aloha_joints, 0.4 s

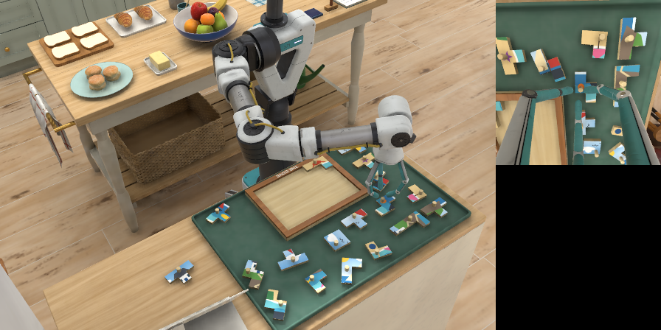R joints 95 25 -80 80 -94 99 -94, 600 -30 54, -1 0 -100, 85 -52 0, 26, tips 0 -19 199, 17 10 199, -16 10 199. Torso joints 250. Base. Camera 1322 -860 1193, -64 35 -69, 53 84 -7
[1.659, 0.432, -1.394, 1.395, -1.638, 1.724, -1.641, 0.15, 0.000, -0.019, 0.199, 0.017, 0.010, 0.199, -0.016, 0.010, 0.199, 0.250, 0.000, 0.000, 0.000]

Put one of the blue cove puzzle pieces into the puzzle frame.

[1.651, 0.429, -1.399, 1.387, -1.653, 1.707, -1.649, 0.15, 0.000, -0.019, 0.199, 0.017, 0.010, 0.199, -0.017, 0.010, 0.199, 0.250, 0.000, 0.000, 0.000]
